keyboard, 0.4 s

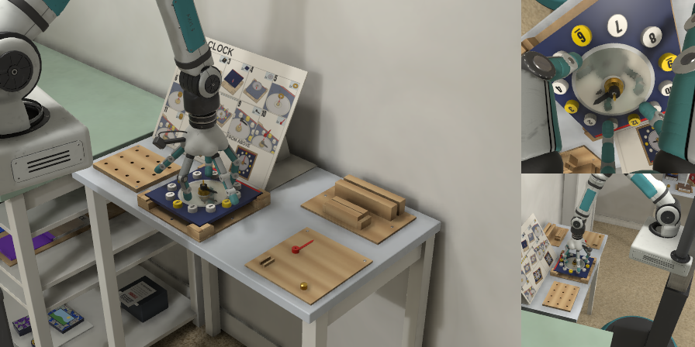R -134 861 1473, 0 100 0, 61 0 79, 95, tips 0 -61 147, 113 -36 129, 31 43 147, -31 43 147, -113 -36 129. Base. Camera 923, -1 49 87, 100 1 0

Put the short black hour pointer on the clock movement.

> d3 f1 s1 e2 x33 thumb 0 12 0 middle -8 -11 -11 ring 8 -11 -11
